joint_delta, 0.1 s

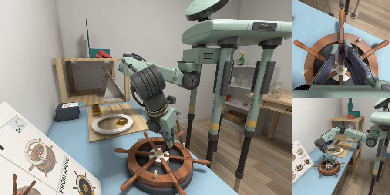R joints -8 105 -95 94 129 -98 60, 444 369 871, -35 -31 -88, -66 76 0, 11. Torso joints 608. Base. Camera 577 770 1144, -13 -95 -28, -99 13 0

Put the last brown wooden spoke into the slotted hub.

R497496497499495501496495 B500500500
